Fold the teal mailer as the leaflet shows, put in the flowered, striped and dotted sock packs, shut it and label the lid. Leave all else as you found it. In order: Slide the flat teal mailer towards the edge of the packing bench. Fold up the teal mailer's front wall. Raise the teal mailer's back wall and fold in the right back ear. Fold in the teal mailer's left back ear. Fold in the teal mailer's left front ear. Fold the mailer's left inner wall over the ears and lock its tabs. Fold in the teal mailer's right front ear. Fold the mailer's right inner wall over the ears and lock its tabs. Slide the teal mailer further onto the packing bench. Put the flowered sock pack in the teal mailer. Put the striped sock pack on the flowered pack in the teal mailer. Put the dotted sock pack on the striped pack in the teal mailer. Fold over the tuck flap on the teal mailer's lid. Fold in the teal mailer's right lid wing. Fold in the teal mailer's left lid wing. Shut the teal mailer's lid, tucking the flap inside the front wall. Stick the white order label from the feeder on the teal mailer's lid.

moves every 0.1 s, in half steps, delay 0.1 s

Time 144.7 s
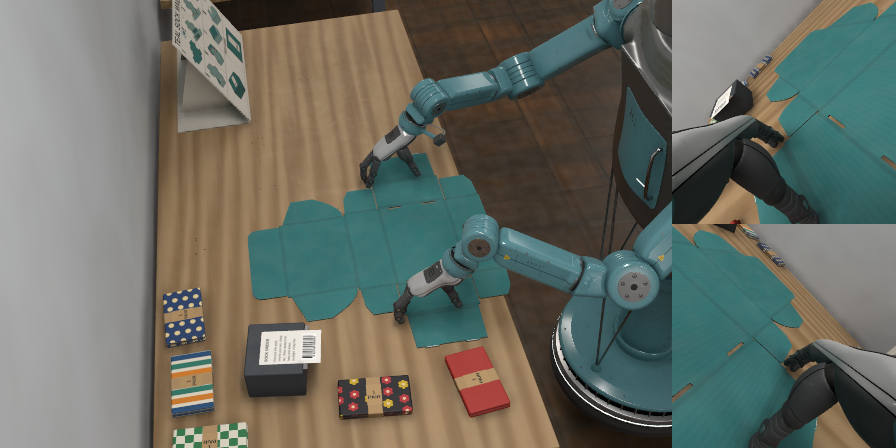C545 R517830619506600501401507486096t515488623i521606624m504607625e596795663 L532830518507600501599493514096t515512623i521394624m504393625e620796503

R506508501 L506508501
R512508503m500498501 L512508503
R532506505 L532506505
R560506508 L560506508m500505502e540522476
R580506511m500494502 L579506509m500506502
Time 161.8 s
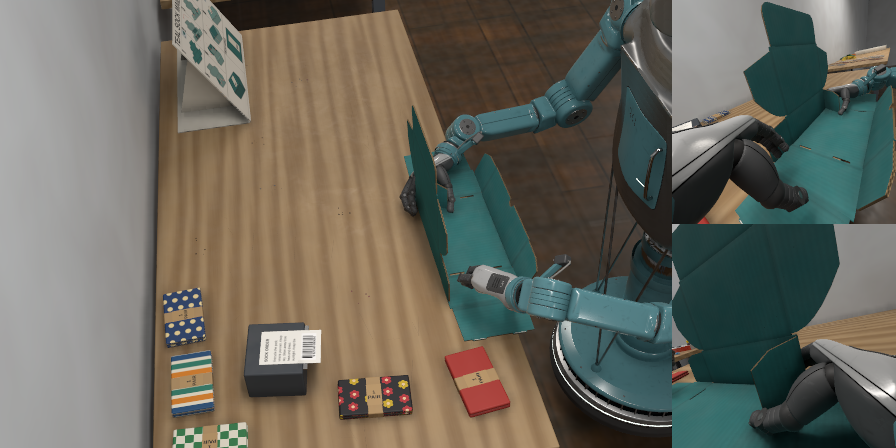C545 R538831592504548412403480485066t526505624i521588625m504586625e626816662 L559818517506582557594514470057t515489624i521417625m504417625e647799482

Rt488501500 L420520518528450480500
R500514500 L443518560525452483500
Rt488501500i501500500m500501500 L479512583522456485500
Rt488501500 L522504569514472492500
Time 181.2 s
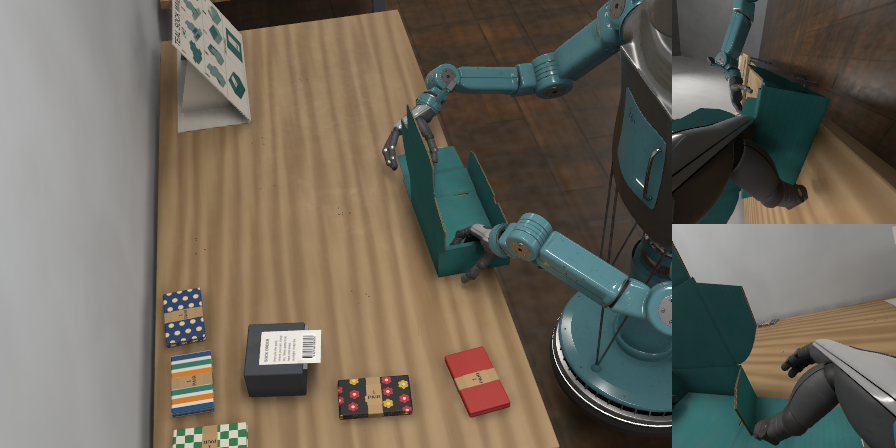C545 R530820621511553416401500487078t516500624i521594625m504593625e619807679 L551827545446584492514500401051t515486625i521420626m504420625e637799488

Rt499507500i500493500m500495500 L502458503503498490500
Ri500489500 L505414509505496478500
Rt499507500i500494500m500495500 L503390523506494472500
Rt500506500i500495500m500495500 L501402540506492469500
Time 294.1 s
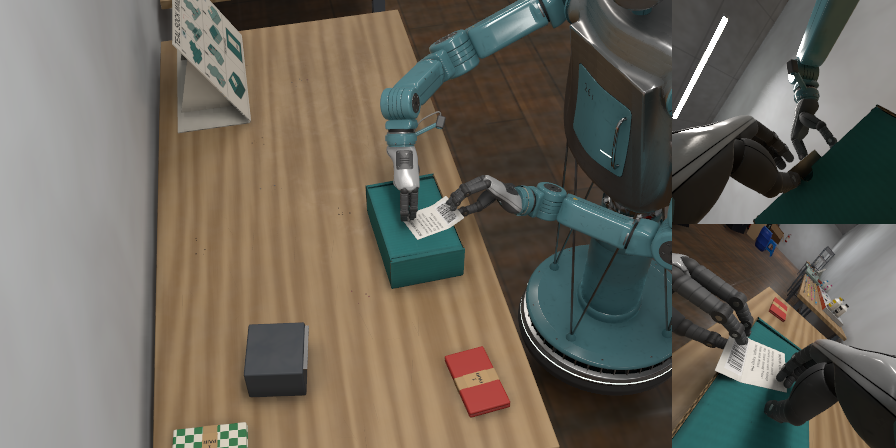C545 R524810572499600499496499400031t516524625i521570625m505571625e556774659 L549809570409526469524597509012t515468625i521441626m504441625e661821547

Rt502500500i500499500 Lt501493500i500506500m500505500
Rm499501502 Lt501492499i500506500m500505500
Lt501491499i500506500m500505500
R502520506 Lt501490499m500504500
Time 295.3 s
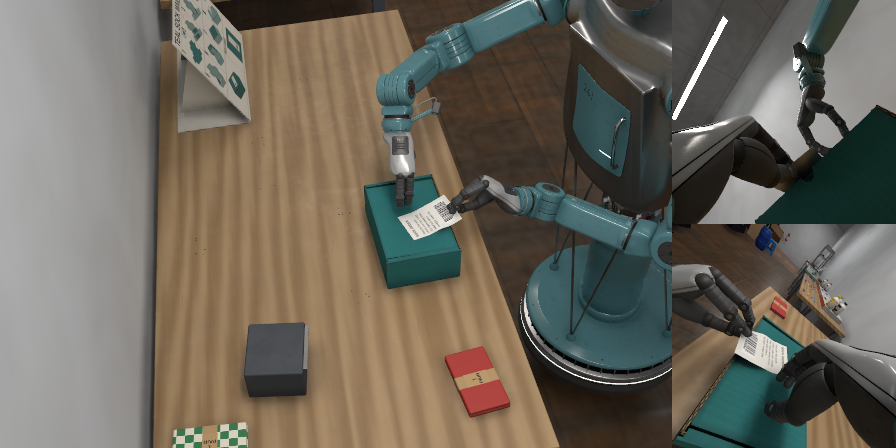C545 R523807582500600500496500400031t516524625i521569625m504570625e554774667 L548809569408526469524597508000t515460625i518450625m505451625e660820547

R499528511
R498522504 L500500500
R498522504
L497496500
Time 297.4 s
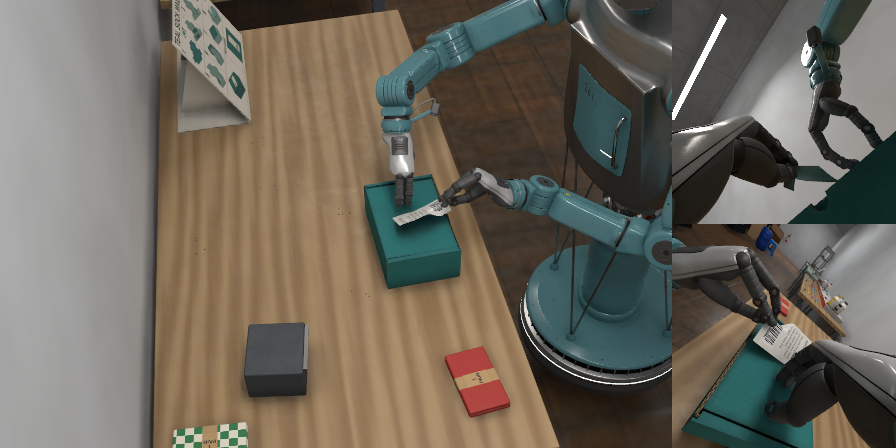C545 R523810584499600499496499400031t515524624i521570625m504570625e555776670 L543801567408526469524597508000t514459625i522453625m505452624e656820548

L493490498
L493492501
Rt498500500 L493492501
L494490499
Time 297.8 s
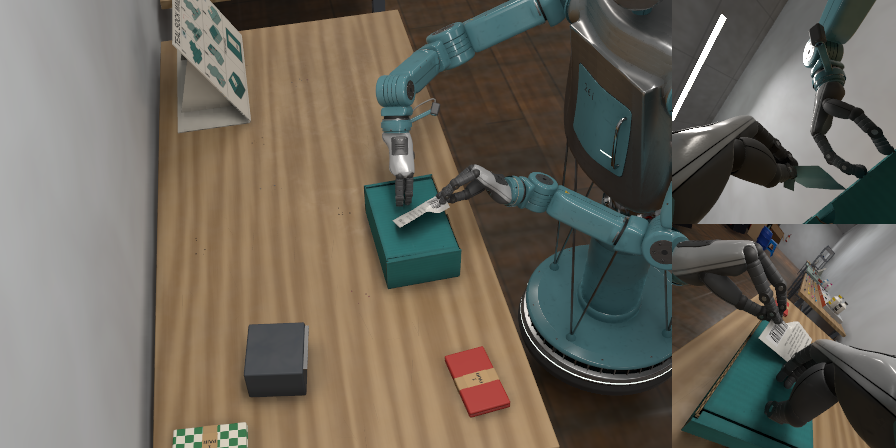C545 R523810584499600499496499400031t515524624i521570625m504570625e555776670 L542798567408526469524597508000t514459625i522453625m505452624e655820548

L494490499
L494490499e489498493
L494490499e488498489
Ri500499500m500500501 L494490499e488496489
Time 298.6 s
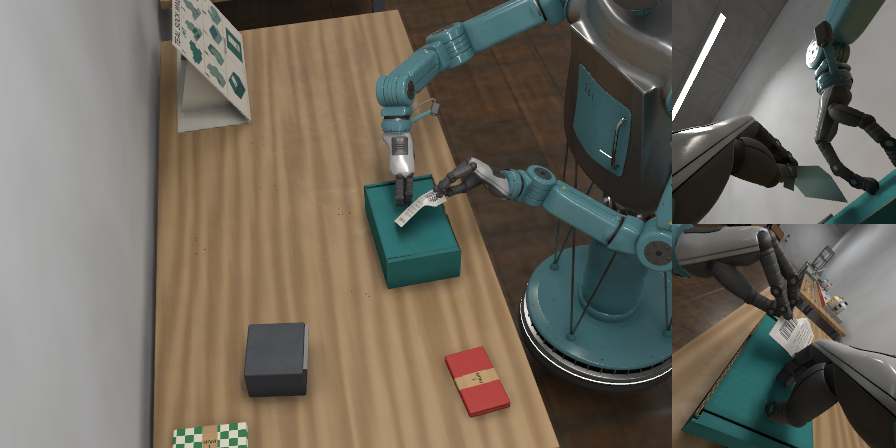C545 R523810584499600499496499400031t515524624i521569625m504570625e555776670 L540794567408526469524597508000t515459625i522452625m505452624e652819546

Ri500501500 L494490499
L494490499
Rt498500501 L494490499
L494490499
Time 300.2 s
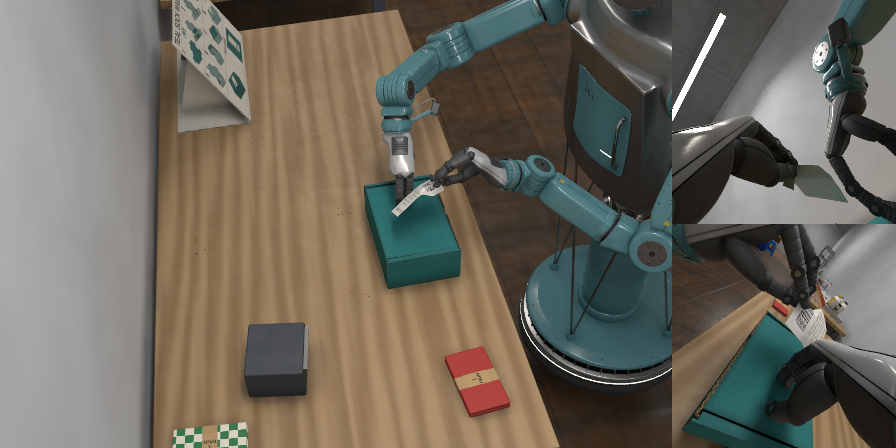C545 R523810584499600499496499400032t515523624i521570625m504570625e555776670 L539787567408526469524597508000t515457624i523451625m505449625e647818543

Rt498500500 Lt505483493m502495500
Rt500502500i500499500m500499500 Lt506484494i497515493m502495500
Rt500507499i500496499m500498499 Lm501495500
Rt501511498i500493498m500496499 Lt506486494m499493501
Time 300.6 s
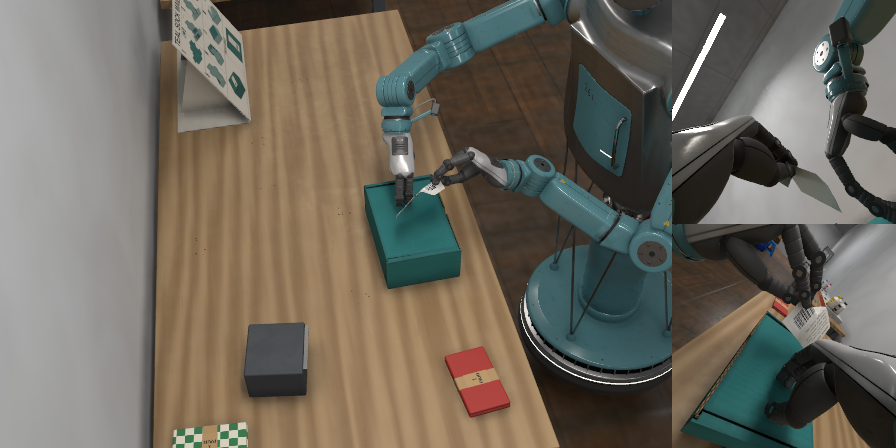C545 R523810584499600499496499400032t515523624i521570625m504570625e555776670 L539787567408526469524597508000t514455623i524451625m507442625e647818543

Rt501511498i500492498
Ri500495499
Rt500507499i500499500m500499500
Rt500504500i500502501m500501501
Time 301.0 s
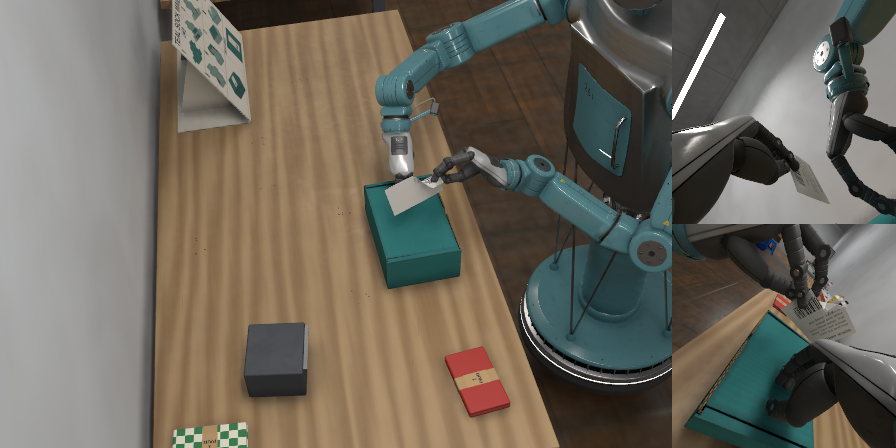C545 R523810585500600500496500400021t516528623i521562623m504566624e555776670 L539787567408526469524597508000t513448620i523457623m505436626e647818544

Rt499501500i500504501m500502501
Rt499500501i500504501
R498504501500502500500t499498501i500504501m500503501
R495476507500506500500i500504501
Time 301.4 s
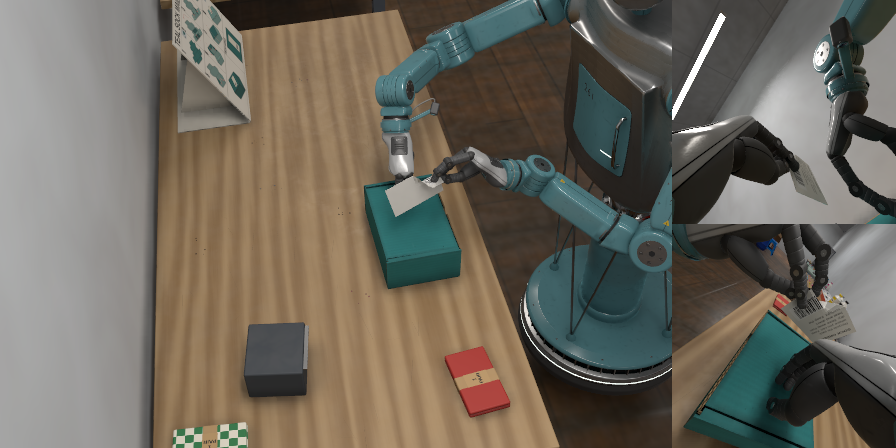C545 R523810585500600500496500400022t516529623i521565624m504566624e555776670 L539787567408526469524597508000t513448620i523457623m505436626e647818544

R485452517500508500500t499497501
R471444531500508500500t500496501i500503501m500502501
R460456540500508500500 L500502503512498503500
R462472536 L498506504525496506500
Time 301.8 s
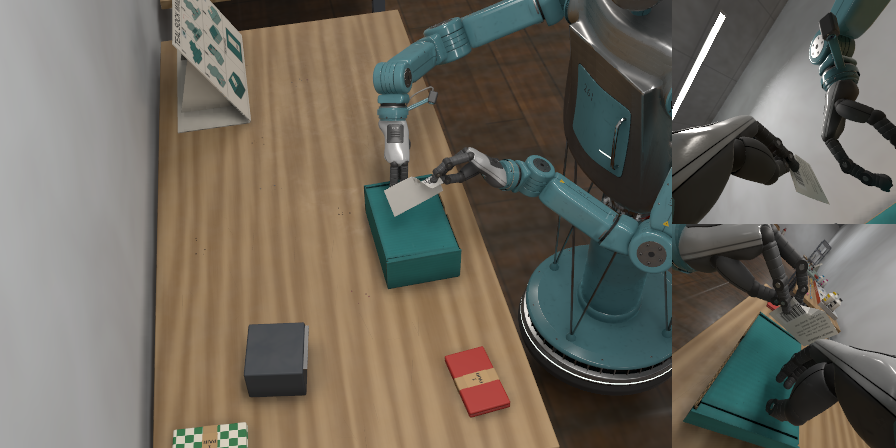C545 R518802589500600500491500400029t515525624i521569625m504570625e553771673 L539787567408526469524597509000t513448620i523457623m505436626e647818544

R479488519t500499500 L498504504
R495498507500502500500
hold
hold
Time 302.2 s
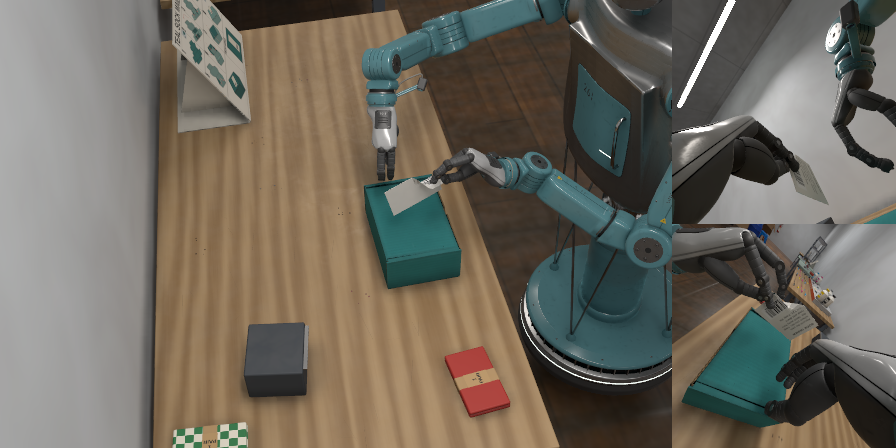C545 R515799593500600500488500401031t515524625i521570626m504570626e552770674 L539788568408527470522596519000t513448620i523457623m505436626e647818547

R491496507 L499502506525496506500
R482492517500502500500 L497506510550490511500
R478488520500504500500 L496510514562488514500
R479490519 L496510514564488516500e478498559
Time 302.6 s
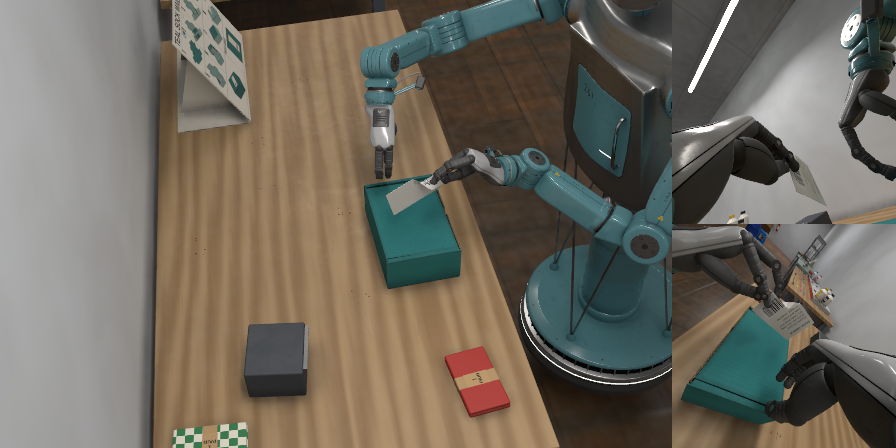C545 R512798595500600500487500401031t515524625i521570626m504570626e552769675 L538788569408528473515590541000t513448620i523457623m505436626e646819557

R482490517500502500500 L496508511565488517500e463490534
R484494515 L494508512566486516500e454484519
R489496509500502500500 L496510514565488515500e453482515
L496508514564488516500e453480512
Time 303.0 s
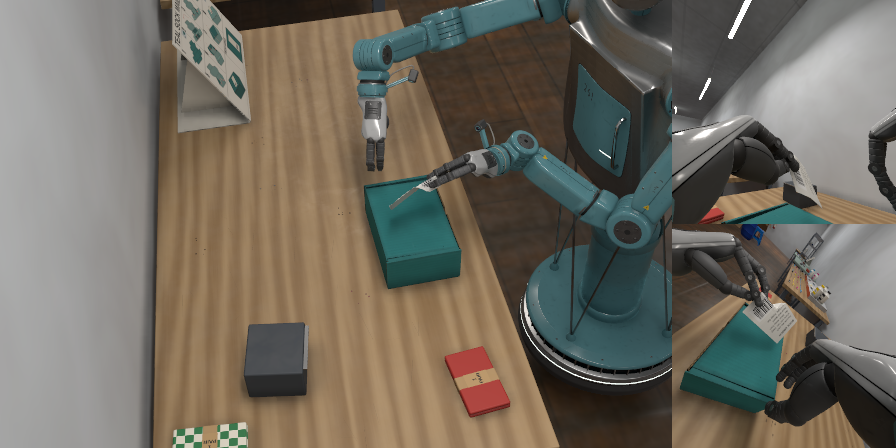C545 R509796598500600500486500401031t515524625i521570626m504570626e552768676 L537790572407529478500562579000t513448620i523457623m505436626e637817563

L497508512562488514500e454480506
R500500500 L497508512560488514500e457478504
L496508511554490513500e463480504
L497508510550492511500e470482504
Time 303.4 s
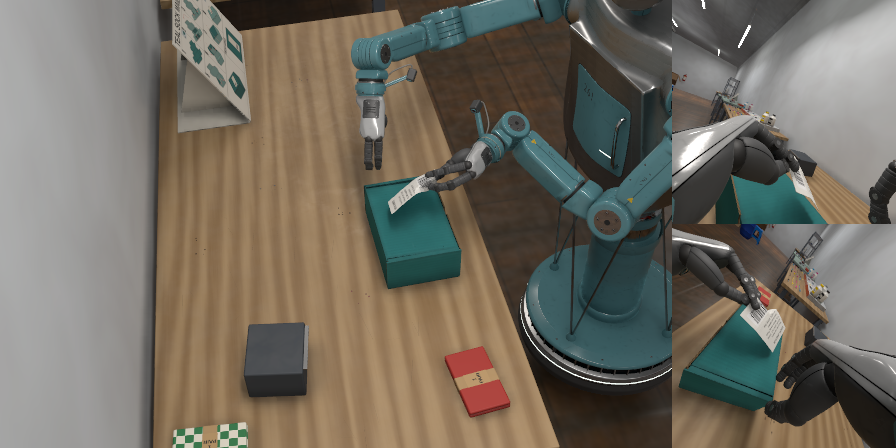C545 R508796598500600500485500401031t515524625i521570626m504570626e552767676 L537792575405527482488522597000t513448620i523457623m505436626e628812564

L496508508543492509500e475486504
L498504507536494507500e481488505
L498502504522496505500
hold
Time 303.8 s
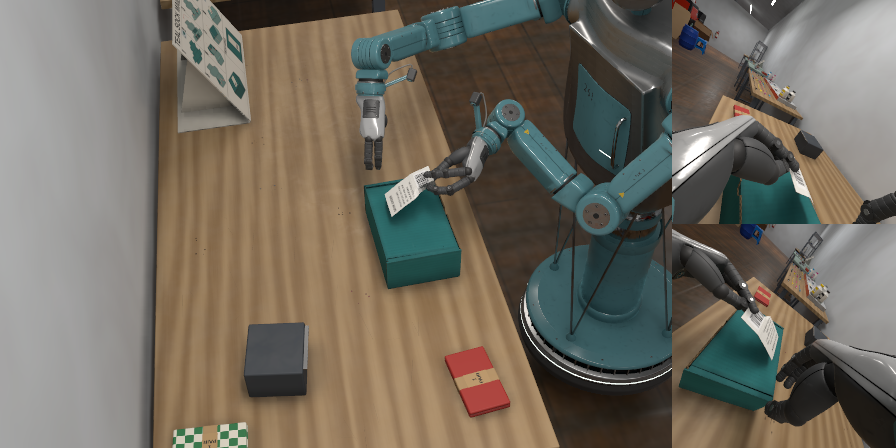C545 R509796598500600500485500401031t515524625i521570626m504570626e552768676 L536793576404525485483494598000t513448620i523457623m505436626e625810564

hold
hold
hold
L501500502
L504500502
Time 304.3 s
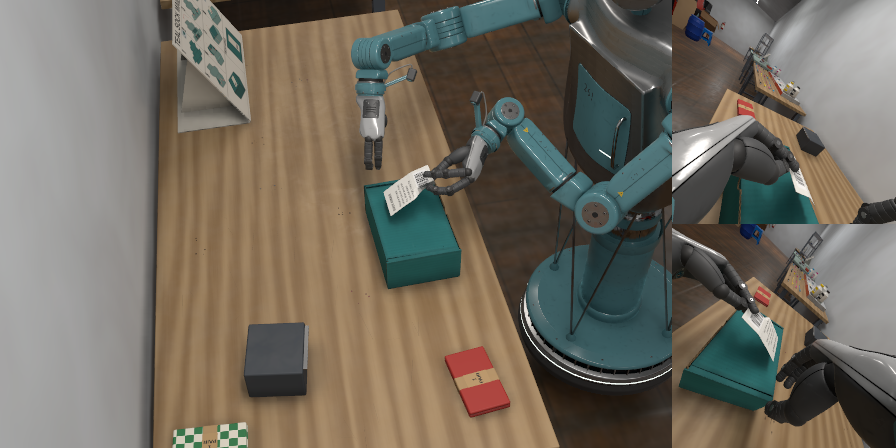C545 R509796598500600500485500401031t515524625i521570626m504570626e552768676 L536793576404524485482490598000t513448620i523457623m505436626e625810565

hold
hold
L500498500
hold
hold
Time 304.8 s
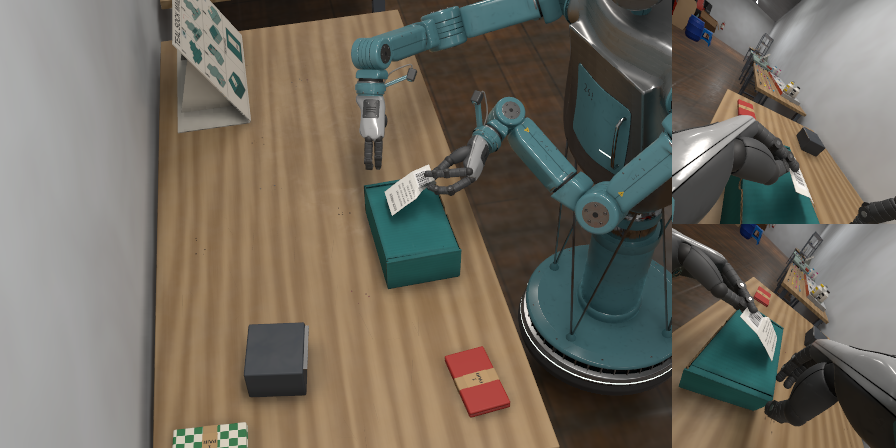C545 R509796598500600500485500401031t515524625i521570626m504570626e552768676 L536793577404525485482491598000t513448620i523457623m505436626e625810565

L496506501e492496493
L490514500e487494487
L486520498e489494486
L488522497e493494488
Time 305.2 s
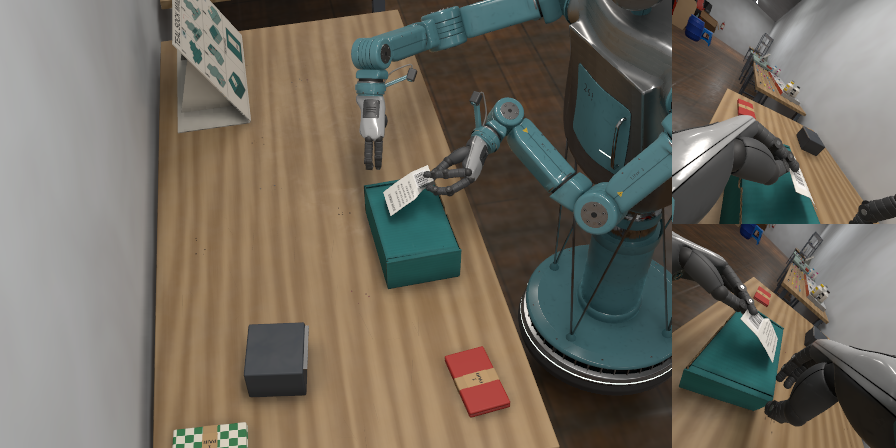C545 R509796598500600500485500401031t515524625i521570626m504570626e551768676 L535794577404524485482491598000t513448620i523457623m505436626e623809563

L493522501e494496489
L497520500e496496488
L499516498e494496487
L499512498e493496488
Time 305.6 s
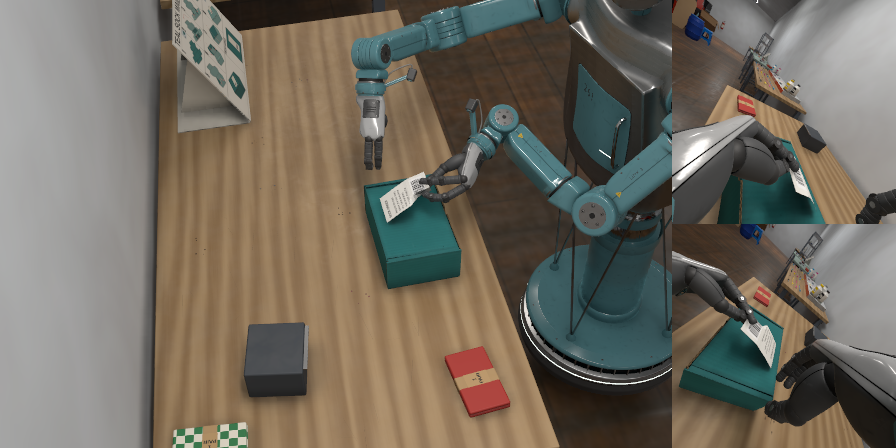C545 R508796598500600500485500401031t515524625i521570626m504570626e552767676 L534799576404524485482491598000t513448620i523457623m505436626e622808560

L501510502e494496489
L503508500e494496489
L506510501e497496490
L506514501e498498488
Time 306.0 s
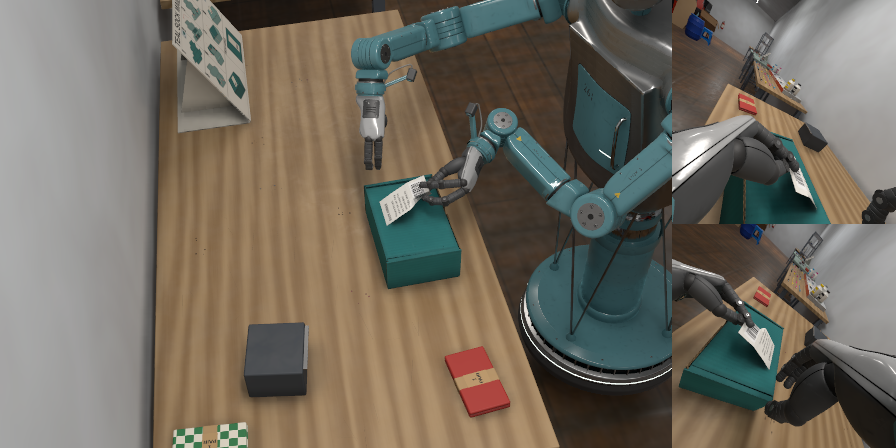C545 R509796598500600500485500401031t515524625i521570626m504570626e552768676 L534801576404524485482491598000t513448620i523457623m505436626e621808558

L507514502e498498491
L506514501e497498490
L504510502e495496491
L503506500e494494492
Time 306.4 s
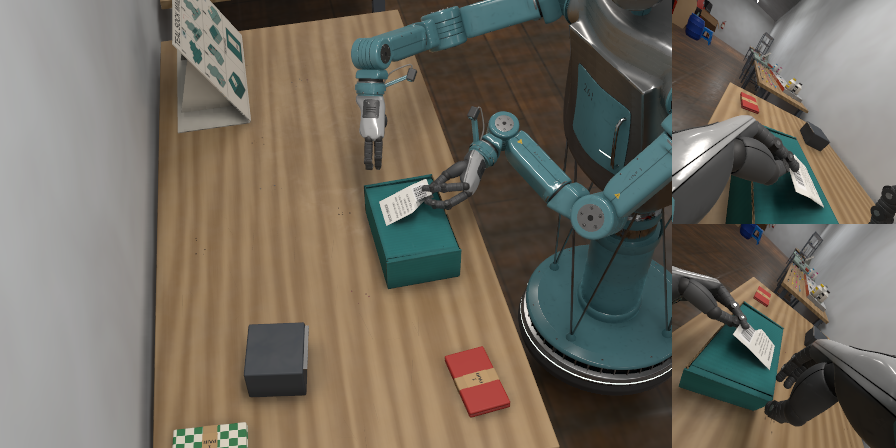C545 R509796598500600500485500401031t515524625i521570626m504570626e552768676 L535804577404524485482491598000t513448620i523457623m505436626e620807556

hold
hold
hold
R504504479500498500500
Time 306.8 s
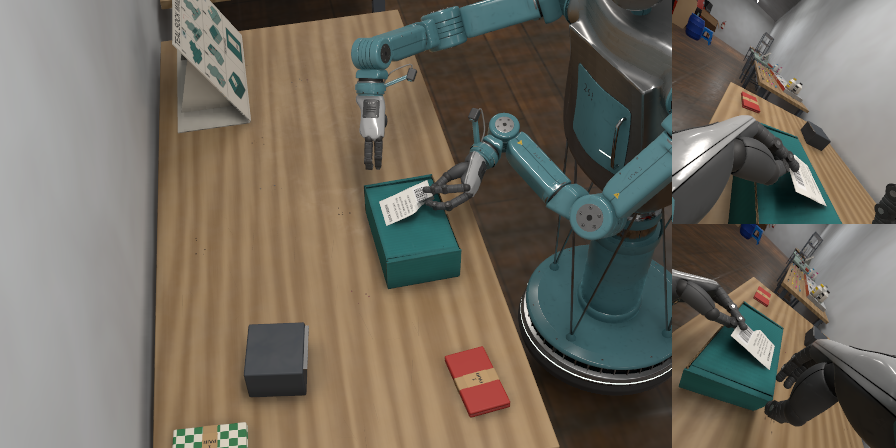C545 R509796598500600500485500401031t515524625i521570626m504570626e552768676 L536804577404524485482491598000t513448620i523457623m505436626e620807555

R509508457500496500500
R514510443500494500500
R514510440
R515510439500496500500 L500500500
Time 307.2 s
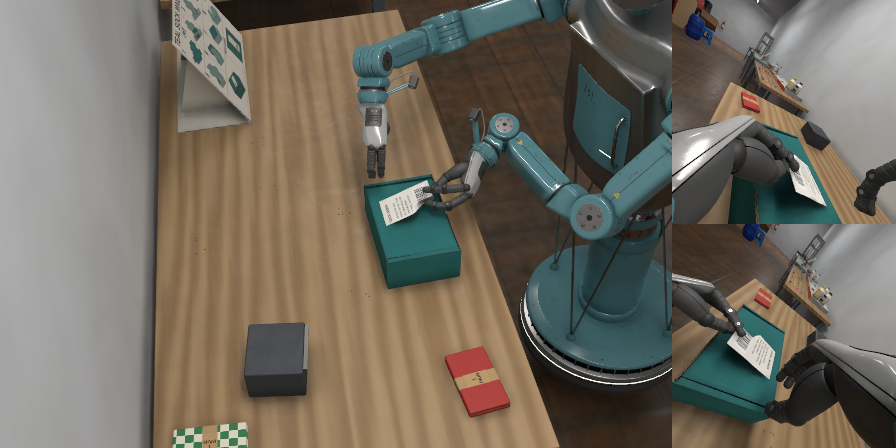C545 R510797590500600500488500401031t515524625i521570626m504570626e552767667 L536804577404524485482491598000t513448620i523457623m505436626e620807555

R515510439500494500500
R514512440500494500500
R512516444498494501500
R512528457
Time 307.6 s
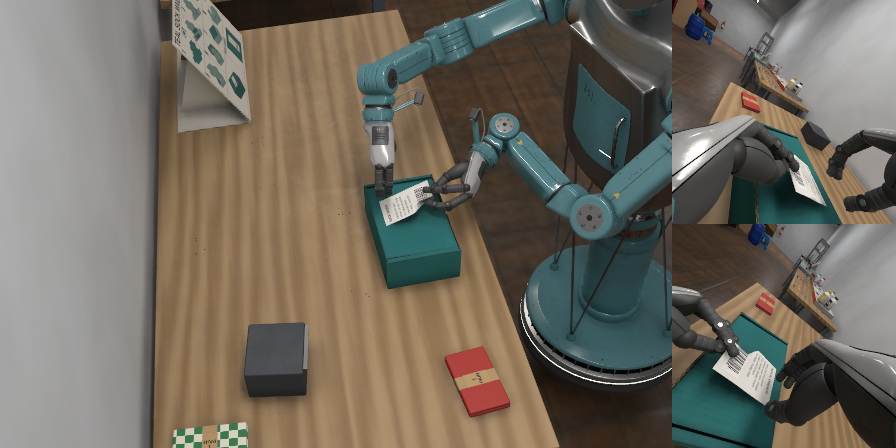C545 R513800577500600500492500400031t515524625i521570626m504570626e554766656 L536804577404524485482491598000t513448620i523457623m505436626e620807555

R509538473500496500500 L500502500
R504542486500496500500
R503538495500496500500 L499504498
R501532502
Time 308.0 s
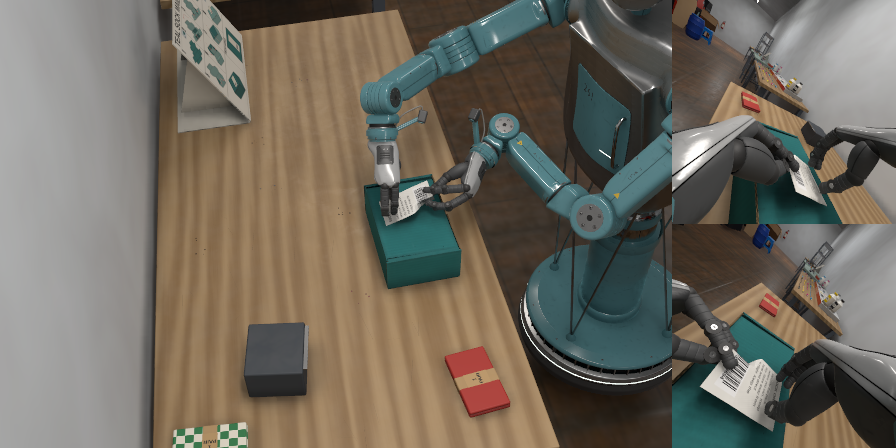C545 R515807572500600500495500400031t515524625i521570626m504570626e556769652 L536804577404524485482491598000t513448620i523457623m505436626e620807555

R501524502500498500500
L498500501
R498516501i500501500
L500500500
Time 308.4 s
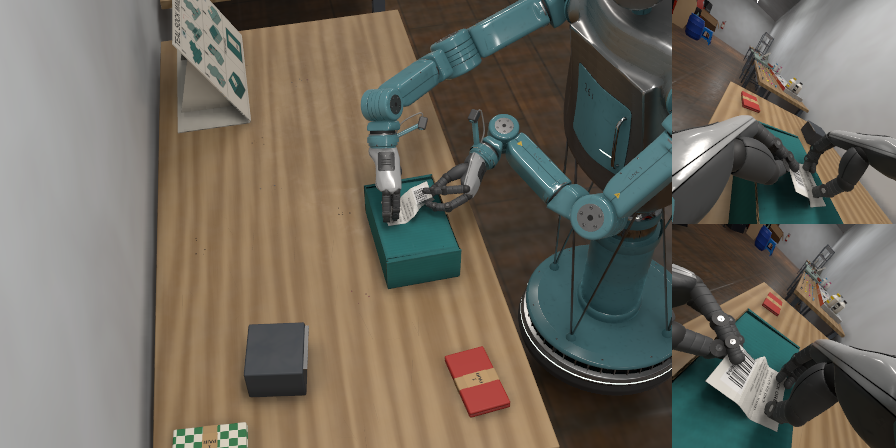C545 R515809572500600499496499400031t515524625i521569626m504569625e556769652 L535805577404525485482491598000t513448620i523457623m505436626e620807555

hold
R500516503
hold
Ri500502500m500502501
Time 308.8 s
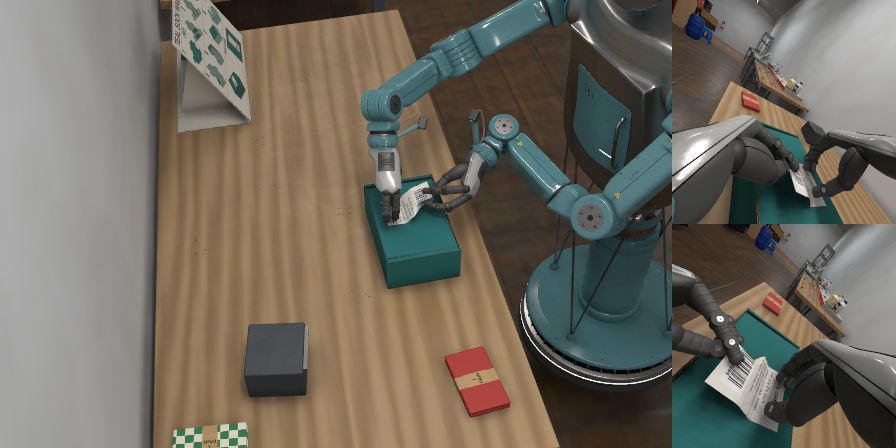C545 R515810572500600500496500400031t515523625i521569625m504569625e556769652 L535805577404524485482490598000t513447620i523457623m505435626e620807555

Rt499501500 Lm500494500
Lm501491502
Lm501490503
Lm501490502
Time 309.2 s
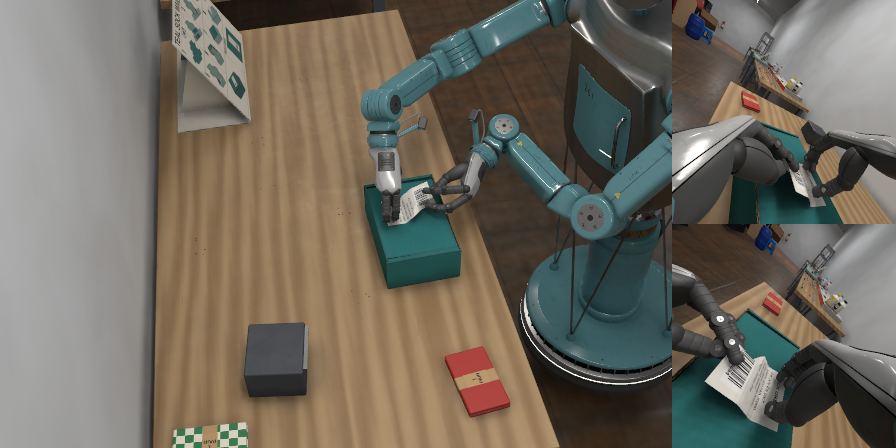C545 R515810572500600500496500400031t515523625i521570625m504569625e556769652 L535805577404524485482490598000t513447620i523457623m506429627e620807555

Lm500492501
Rm500503501 Lm500493500
Lm500493500
Rt499501499 Lm500493499
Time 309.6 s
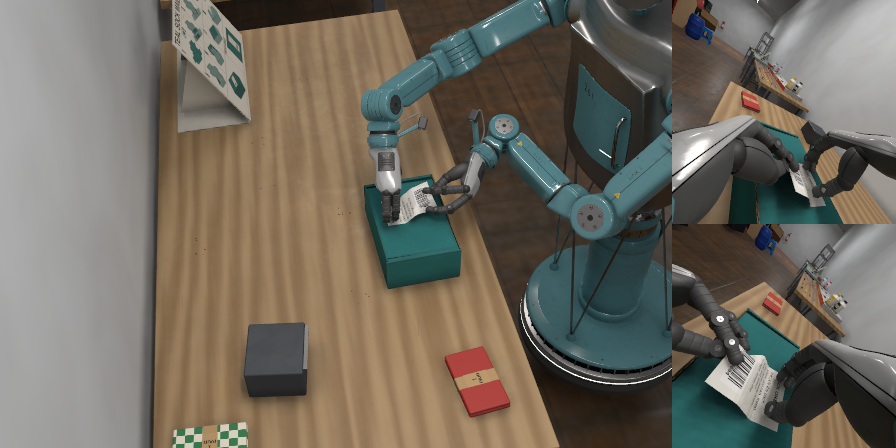C545 R515810572500600500496500400031t515523624i521570625m504569625e556769652 L535805577404524485482490598000t513447620i523457623m506418629e620807555

hold
hold
Rm500502501
Rt500505500i500498500m500500501
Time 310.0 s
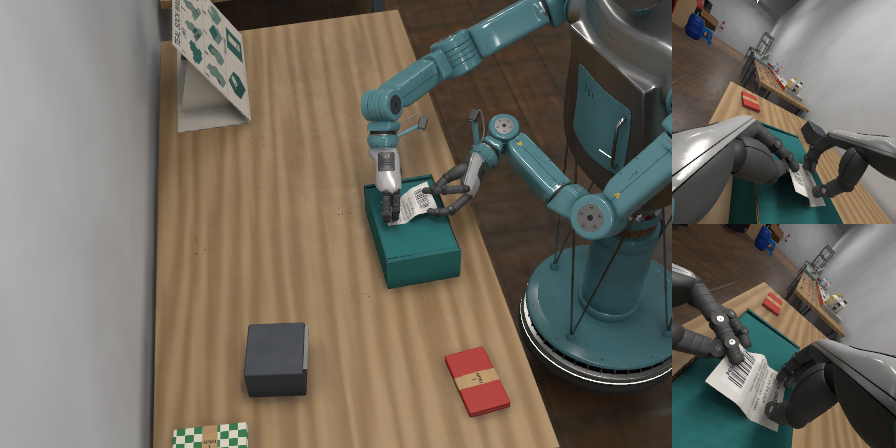C545 R515810572500600499496499400032t515523624i521570625m504569625e556770652 L535805577404524485482490598000t513447620i523458623m506413628e620807555

Rt501510499i500494499m500498500
Rt501515497i499491498m500496499 Lt500499500i503493503m500492499
Rt501512497 Lt500499500i501496501
Rt500505499i500499500m500498500 Lt501500500i501495502m500492499
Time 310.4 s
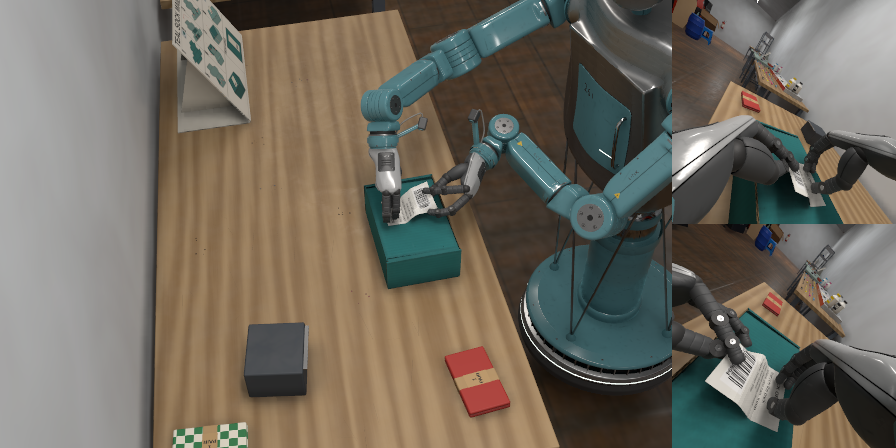C545 R515810571500600499496499400015t516534622i520562623m504567623e556770652 L535805577404524485482490598001t512447620i524454624m506407627e620807555

Rt499497501i500503501m500501501 Lt501500500i500495501m500495499
Rt499494502i500504502
Rt499493502i500505502 Li500495501
Rm500502501 Li500495501
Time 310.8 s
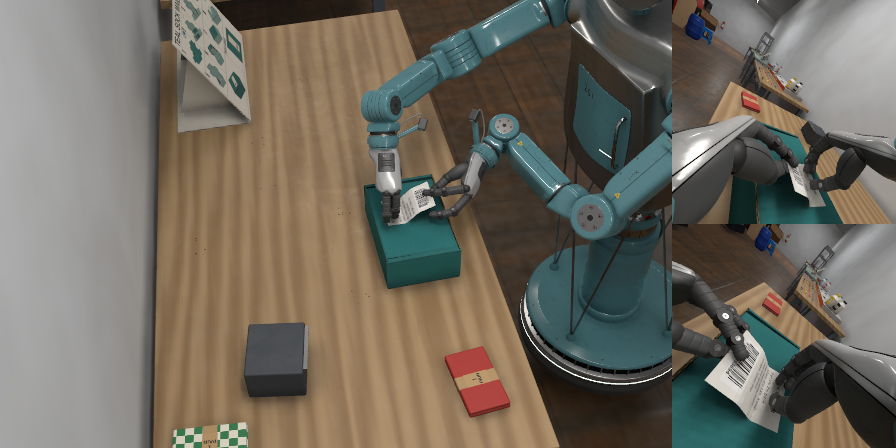C545 R515810572500600499496499400017t516533623i520563624m504567624e556770652 L535805577404524485482491598005t511447620i524450625m506402626e620807555

Rt500493501i501505501m500502501 Li500495501
Rt500496501i501503501m500499501 Li500494501
Rt499495501
Rt499494501i500505501m500502501
